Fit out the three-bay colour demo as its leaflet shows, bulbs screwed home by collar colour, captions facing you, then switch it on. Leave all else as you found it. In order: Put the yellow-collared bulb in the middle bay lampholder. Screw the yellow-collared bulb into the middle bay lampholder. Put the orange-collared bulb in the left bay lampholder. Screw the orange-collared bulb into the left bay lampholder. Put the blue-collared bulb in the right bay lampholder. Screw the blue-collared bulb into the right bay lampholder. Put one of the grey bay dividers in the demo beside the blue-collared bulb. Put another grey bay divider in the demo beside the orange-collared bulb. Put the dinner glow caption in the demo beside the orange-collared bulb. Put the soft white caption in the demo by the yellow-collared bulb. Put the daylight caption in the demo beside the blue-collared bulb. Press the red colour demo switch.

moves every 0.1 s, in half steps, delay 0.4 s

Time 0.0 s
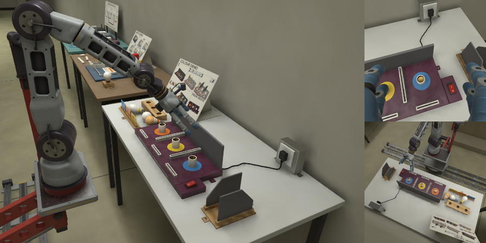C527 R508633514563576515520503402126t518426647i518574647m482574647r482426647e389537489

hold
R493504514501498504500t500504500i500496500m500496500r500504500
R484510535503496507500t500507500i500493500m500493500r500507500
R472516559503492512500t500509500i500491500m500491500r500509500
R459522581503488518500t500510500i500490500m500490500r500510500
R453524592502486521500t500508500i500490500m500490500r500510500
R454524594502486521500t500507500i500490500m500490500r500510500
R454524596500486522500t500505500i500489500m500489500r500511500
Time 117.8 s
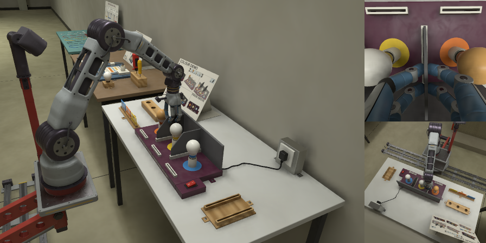C527 R492668582500600501455499589000t519494646i518508646m482508646r482493646e432555528

R499502498t500499500i500499500m500499500r500501500
Ri500501500m500501500r500499500
R499500498
Rt500500499
R500498500t500499500i500500499m500500499r500500499
Rt500495500i500504500m500504500r500495500
R500496500t500491500i500509500m500509500r500491500
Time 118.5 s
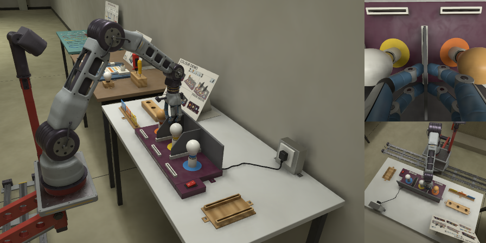C527 R492668582499600501455499589003t519492646i518510646m482510646r482491646e432555528

Ri500507500m500507500
R500494500t500496500i500503500m500504500r500496500
R500486500
R500472500
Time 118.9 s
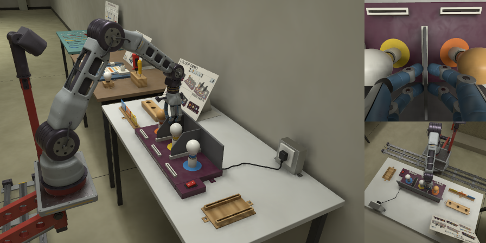C527 R492668582499600501455499589008t519488646i518513646m482512646r482488646e432555528

R500452500
R495434504503504501500
R475438523511516506500
R455454544522528511500i500500501
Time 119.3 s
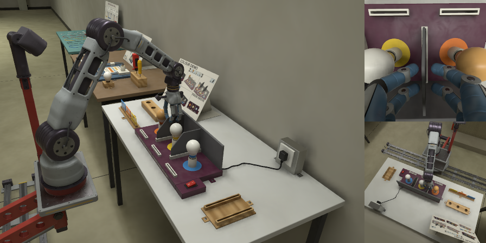C527 R492665582499600501455499589019t519482646i518517646m482517646r482483646e432555527

R440474560527540515500
R432488566528546521500
R427498570527548526500
R427500570526550528500
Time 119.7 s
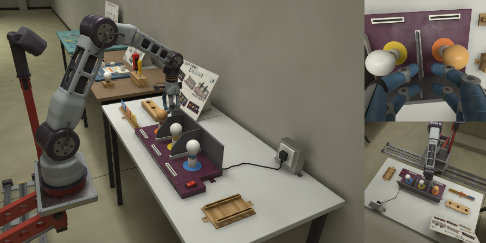C527 R489653585497600507462493592019t519482646i518517646m482517646r482483646e427551524

R428508572523548530500
R429518569518548534500
R429528569514548535500
R431534569510546535500
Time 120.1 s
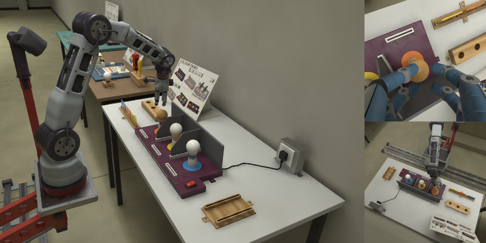C527 R474650600488595529498471596019t519482646i518517647m482517646r482483646e422549522

R432542568506544536500
R433548565503542535500
R436554562501542534500
R436556562499542535500
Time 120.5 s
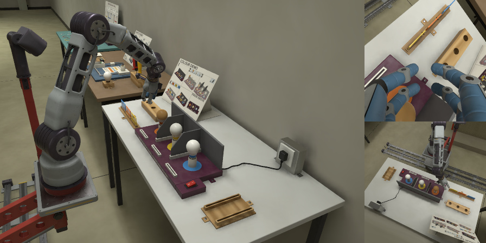C527 R458654616480587545539465585019t519482646i518517647m482517646r482483646e419549525

R436558562496540534500
R438556561495538530500
R449546550495532526500
R463536536497524519500
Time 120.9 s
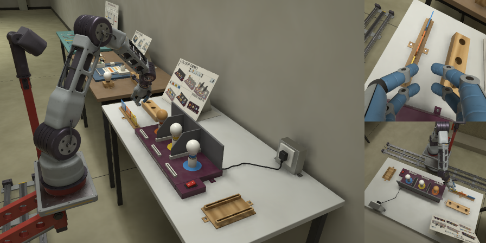C527 R444664630474581553571478567019t519482646i518517647m482517646r482483646e419553534

R480520519497514510500
hold
hold
hold
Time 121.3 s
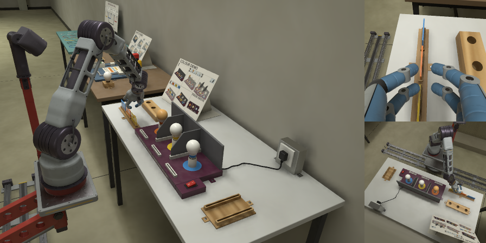C527 R432675641472577557588497547019t519482646i518517647m482517646r482483646e419559545

R495512504
R489526511501500502500
R484538519
R484540524
R484538526
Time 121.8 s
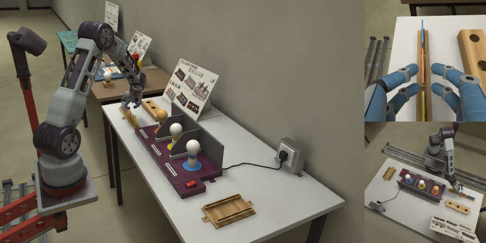C527 R431676643473577558590500543019t519482646i518517647m482517646r482483646e418560547

R488534524502500499500
R489528522
R491522516
R495510509
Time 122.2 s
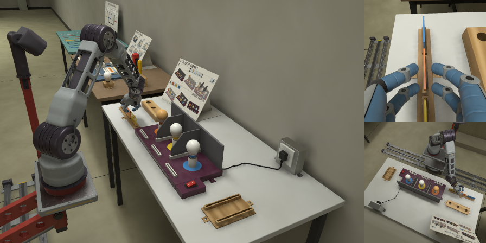C527 R427683646472577558590500544019t519482646i518517647m482517646r482483646e419565553

hold
R500500500
hold
Ri500497500m500500501
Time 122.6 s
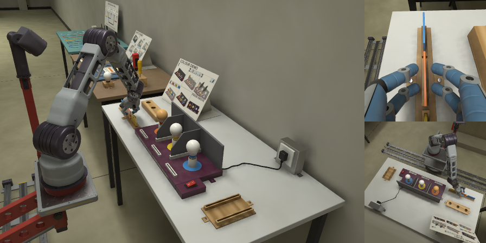C527 R425690651472576558590500544019t519482646i518517647m482517646r482483646e419569558

Rt500504501i500494500m500496501r500504501
hold
Rt500505500i500494499m500494499r500504500
Rt500506500i500494500m500494500r500506500
Rt500506500i500494500m500494500r500506500
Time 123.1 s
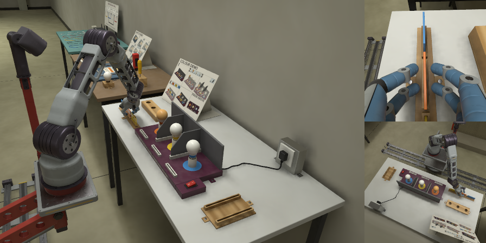C527 R425690651472576558590500544018t519482646i518516647m482518647r482483646e419570559

Rt500505500i500495500m500495500r500505500
Rt500501500i500499500m500494500r500506500
Rt500506497i500491496m500493497r500507497
Rt500514493i500479489m500482490r500519490
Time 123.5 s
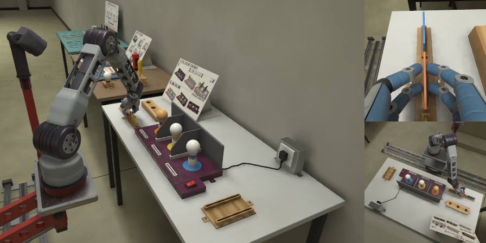C527 R425690651472576558590500544003t519490647i518509647m482511647r482489647e419570559

Rt500521488i500469481m500472482r500529482
Rt500522487i500468479m500470480r500531480
R500498500r500530481
R500484500m500471482
R499466498i500469480
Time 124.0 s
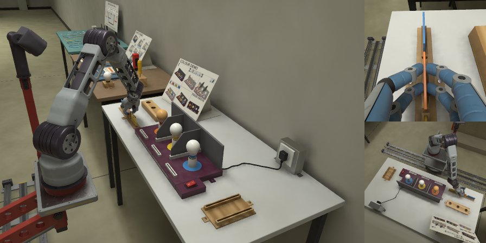C527 R425690651472576558590500544000t519492647i518507647m482507647r482492647e419570559

R495448493498498501500
R489440483
R470454458496492501500
R454474432494488502500
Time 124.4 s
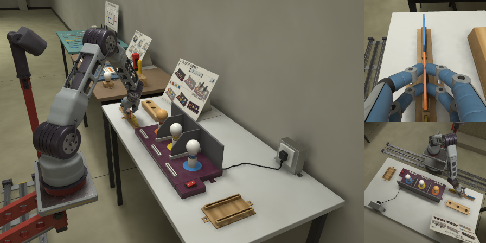C527 R425688651472576558590500544000t519493646i518506646m482506646r482493646e418569558

R447490420493486503500
R444494415493486505500
R454496411493486505500
R467492406495486504500
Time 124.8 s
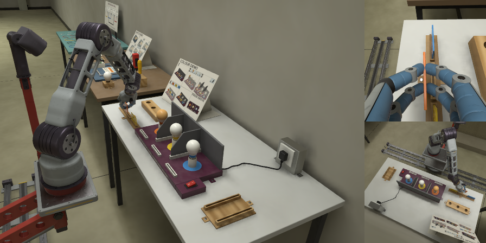C527 R420678645469577556588501547000t519493646i518506646m482506646r482493646e415562551

R487492402495490504500
R503492400498492505500
R521492401500496506500
R538492405502500506500
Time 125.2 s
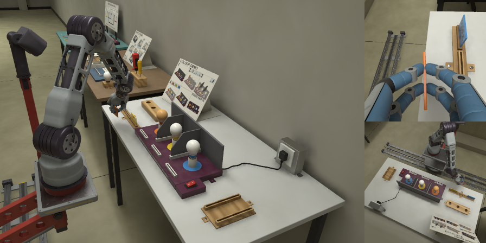C527 R410676626462578549583506555000t519493646i518506646m482506646r482493646e410554541

R557492415504506505500
R571492424505510502500
R584494441505512502500
R593494457506514500500
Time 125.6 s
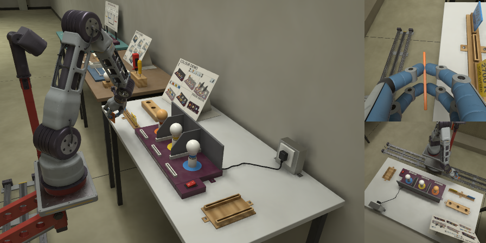C527 R411674604457577547581509559000t519493646i518506646m482506646r482493646e411548529

R599496473507514497500
R602494485510512494500
R603498493510510494500
R595504494509510494500
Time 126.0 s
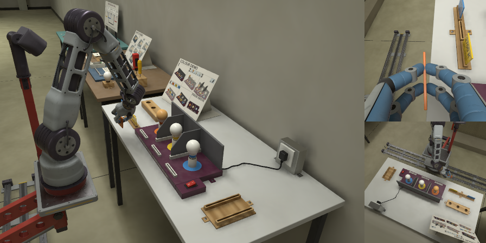C527 R427672590459574554585508553000t519493646i518506646m482506646r482493646e416546520

R565524496507506495500
R530538499
R509530501
hold
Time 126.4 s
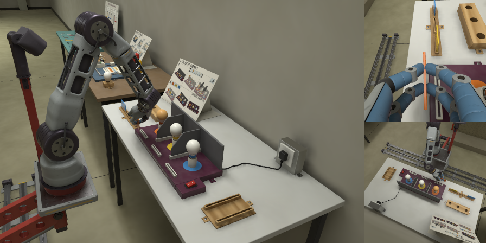C527 R449671587467571562589501546000t519493646i518506646m482506646r482493646e425548516

R499500498499502498500
hold
hold
R499510498499500503500
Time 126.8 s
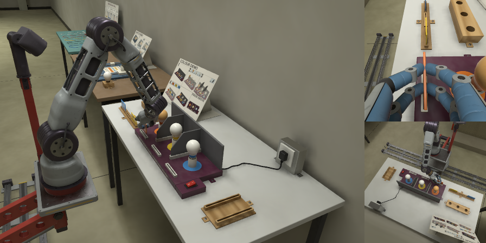C527 R455677587469570565590499544000t519493646i518506646m482506646r482493646e433552519

R498520494497500503500
R500520496
R501514497
R502510495
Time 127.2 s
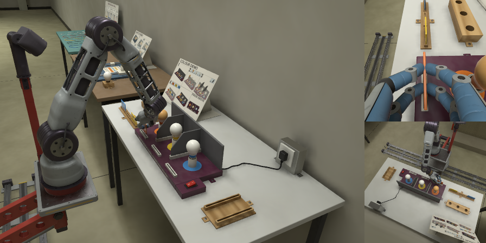C527 R455677587470570565590499544000t519493646i518506646m482506646r482493646e433552518

R504506490
R503508492497500499500
R500510500493500499500
R497512503490500496500
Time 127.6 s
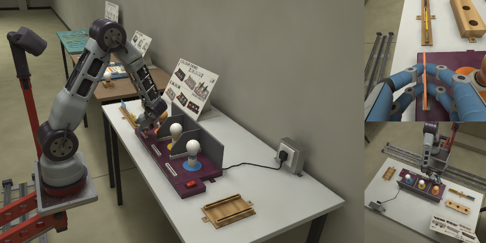C527 R455681586469571564590501544000t519493646i518506646m482506646r482493646e436554520

R496510506487500494500
R498510505
R499508503
R498506501
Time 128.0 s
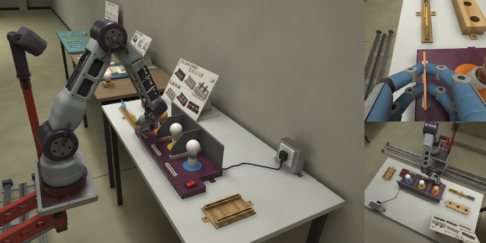C527 R456683585469572562590501544000t519493646i518506646m482507646r482493646e436554520

hold
hold
R498504501t500511495i500483491m500484492r500516492
R498502501t499500500i500499500m500499500r500501500
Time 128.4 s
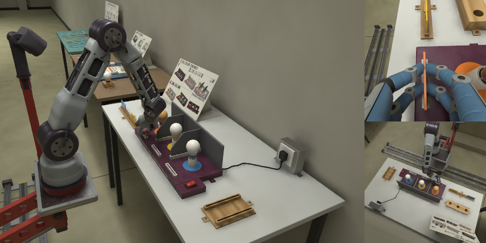C527 R455684586471576558590501543000t519493646i518506646m482506646r482493646e435554522

Rt500499500i500501500m500501500r500499500
R498500501
Rt500500499m500500499r500500499
R498498501t500499499i500500499m500500499r500499499
Rt500496500i500505500m500504500r500495500
R500496500t500491500i500511499m500509500r500492500
Ri500509500
R500494500t500497500i500505500m500505500
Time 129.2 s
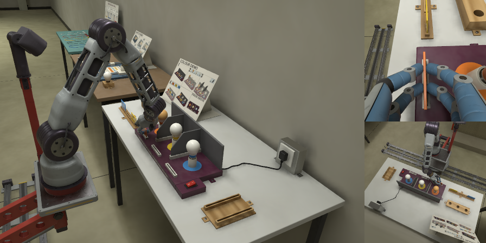C527 R455684586471576558590501543002t519490646i518509647m482509647r482491646e435554522

R501486497
R502470495
R504448494
R500430500499500498500
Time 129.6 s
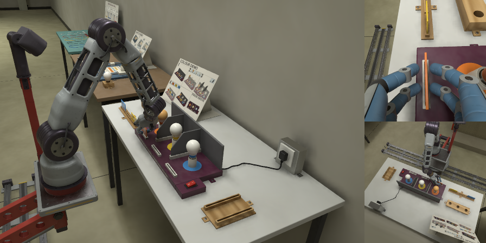C527 R455683586471576558590501544018t519483646i518517646m482516646r482484646e435554521

R486434529501498497500
R471452563503498497500
R464480588503498497500
R461502595
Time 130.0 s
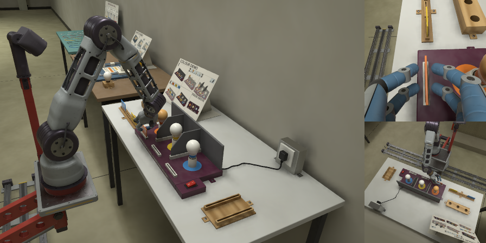C527 R456677585471576558590501543019t519483646i518518646m482518646r482483646e430551518

R461528595500500500500
R462542588499502503500
R471544574499502503500
R478534554499502503500
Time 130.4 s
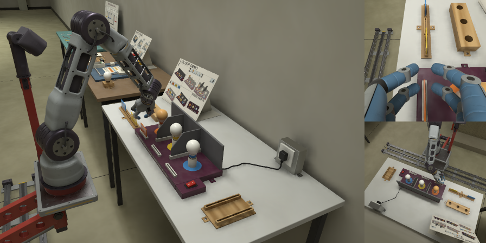C527 R451667596472576559590498544019t519483646i518518646m482518646r482483646e422547518

R488518529
hold
hold
R501502497
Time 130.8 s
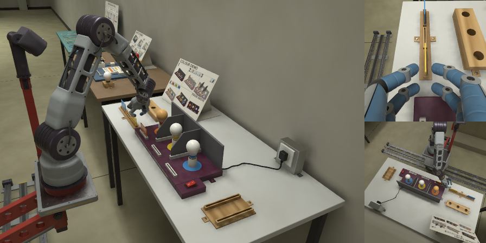C527 R443674615472577558590500544019t519483646i518518646m482518646r482483646e423553532

R500504500
R497512508
R491524516
R487534522
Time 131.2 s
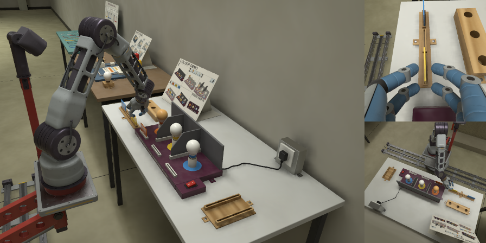C527 R441676619472576558590500544019t519483646i518518646m482518646r482483646e423555535

R485538527
R487538527
R489534526
R491528521
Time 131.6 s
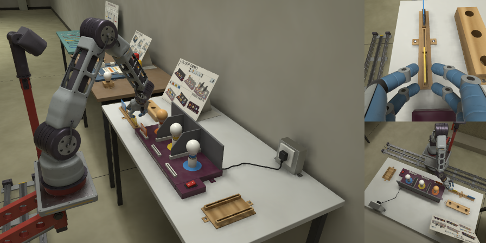C527 R440679620472576558590500544019t519483646i518518646m482518646r482483646e424556537

R491522516
R495512509
hold
R500500500
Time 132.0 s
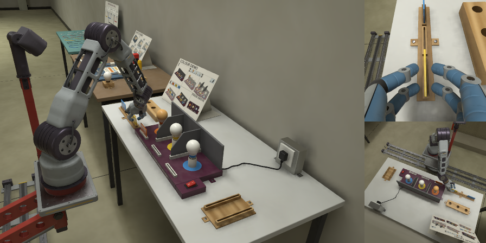C527 R438687626472577558590500544019t519483646i518518646m482518646r482483646e425561544

hold
Ri500499500m500499500r500501500
Rt500504500i500496500m500496500r500504500
hold
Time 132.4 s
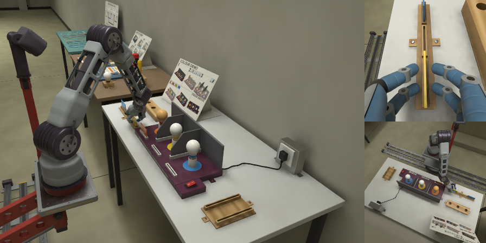C527 R436690628472576558590500544019t519483646i518518646m482518646r482483646e426563547

Rt500504500i500496500m500496500r500504500
Rt500504500i500496500m500496500r500504500
Rt500504500i500496500m500496500r500504500
Rt500504500i500496500m500496500r500504500
Rt500504500i500496500m500496500r500504500
Rt500504500i500496500m500496500r500504500
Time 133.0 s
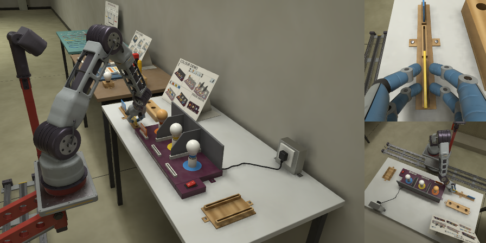C527 R436690628472576558590500544010t519487646i518514646m482513646r482487646e426563547

Rt500499500i500501500m500498500r500504500
Rt500504498i500493497m500493497r500506497
Rt500512493i500480490m500481490r500518490
Rt500520489i500471483m500471483r500528483
